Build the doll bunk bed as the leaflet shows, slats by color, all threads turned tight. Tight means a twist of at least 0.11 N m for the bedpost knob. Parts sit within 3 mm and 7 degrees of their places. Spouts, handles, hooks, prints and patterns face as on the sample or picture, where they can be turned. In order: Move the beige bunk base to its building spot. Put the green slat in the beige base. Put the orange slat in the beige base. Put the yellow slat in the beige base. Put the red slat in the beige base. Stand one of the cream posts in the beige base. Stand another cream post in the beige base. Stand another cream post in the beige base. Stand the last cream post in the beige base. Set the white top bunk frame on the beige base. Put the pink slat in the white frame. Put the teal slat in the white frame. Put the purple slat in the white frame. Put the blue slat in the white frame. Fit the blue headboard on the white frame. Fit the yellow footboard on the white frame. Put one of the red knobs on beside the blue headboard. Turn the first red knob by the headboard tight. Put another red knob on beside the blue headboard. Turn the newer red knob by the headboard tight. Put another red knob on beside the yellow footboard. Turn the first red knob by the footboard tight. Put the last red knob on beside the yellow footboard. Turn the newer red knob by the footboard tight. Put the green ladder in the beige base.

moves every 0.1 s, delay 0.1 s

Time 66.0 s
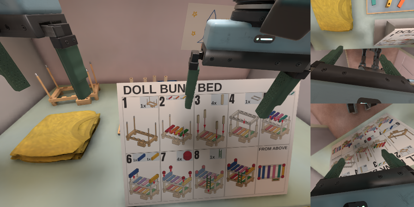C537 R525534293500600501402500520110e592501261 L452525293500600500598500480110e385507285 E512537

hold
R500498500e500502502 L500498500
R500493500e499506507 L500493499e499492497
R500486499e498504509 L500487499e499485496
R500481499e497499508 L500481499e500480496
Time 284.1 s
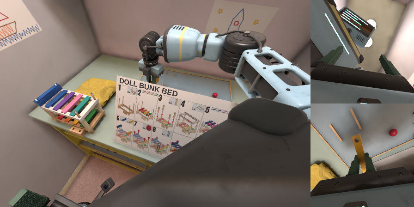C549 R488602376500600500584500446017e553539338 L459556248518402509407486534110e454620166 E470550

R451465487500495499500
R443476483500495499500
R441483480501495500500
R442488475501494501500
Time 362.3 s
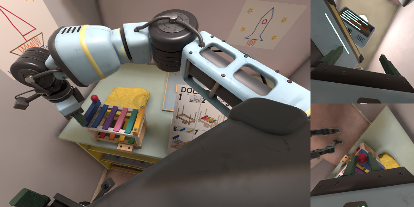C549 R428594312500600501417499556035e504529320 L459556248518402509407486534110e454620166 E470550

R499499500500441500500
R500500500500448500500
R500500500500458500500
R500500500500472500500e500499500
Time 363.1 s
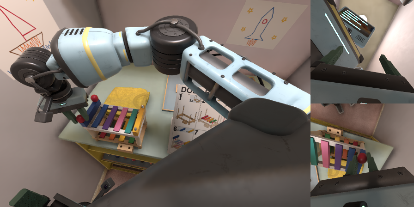C549 R428594312499600501405500467026e504531320 L459556248518402509407486534110e454620166 E470550

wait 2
R500500500500516500500
R500500500500533500500
R500501500500545500500
R500501500500551500500
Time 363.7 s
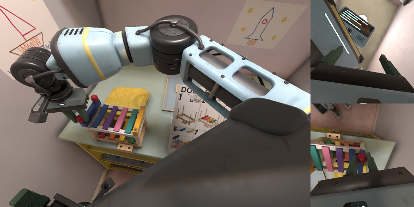C549 R428594312499600501400499499026e504530320 L459556248518402509407486534110e454620166 E470550

R500501500500554500500
R500501500500555500500
R500501500500555500500e500492498
R500501500500555500500
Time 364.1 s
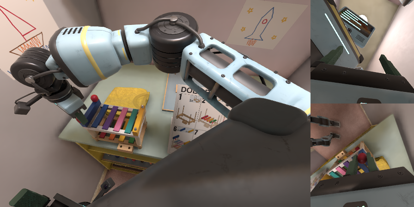C549 R428594312499600501429499571026e504528319 L459556248518402509407486534110e454620166 E470550

R500501500500555500500
R500501500500555500500
R500501500500555500500
R500501500500555500500
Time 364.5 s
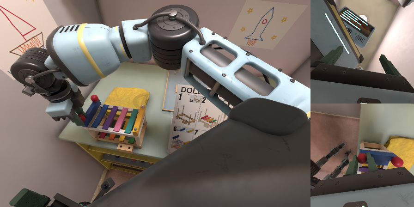C549 R428594312499600501503499600026e504526319 L459556248518402509407486534110e454620166 E470550

R500501500500555500500
R500501500500555500500e499492497
R500501500500555500500
R500501500500555500500
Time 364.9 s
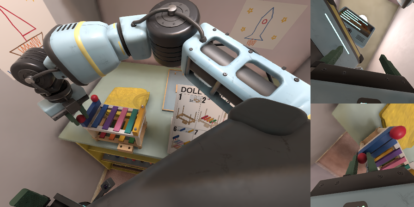C549 R428594312499600501575500566026e503523318 L459556248518402509407486534110e454620166 E470550

R500501500500555500500
R500501500500555500500
R500501500500555500500
R500501500500554500500e498489494
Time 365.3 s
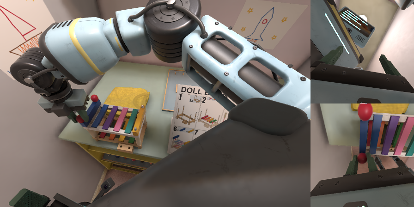C549 R428594312499600501600501490026e503520316 L459556248518402509407486534110e454620166 E470550

R500501500500546500500
R500501500500537500500
R500501500500527500500
R500501500500519500500
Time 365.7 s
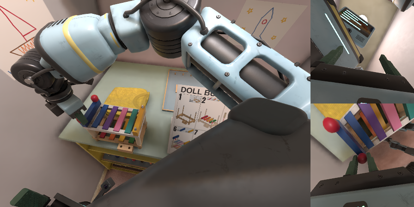C549 R428594312499600501575502434026e502517314 L459556248518402509407486534110e454620166 E470550

R501501500500512500500
R500500500500496500500
hold
hold
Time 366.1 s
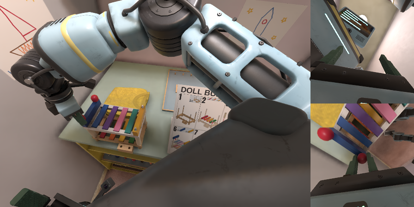C549 R428594312499600501570501429026e502517314 L459556248518402509407486534110e454620166 E470550

hold
hold
R500500500500500500510
hold
hold
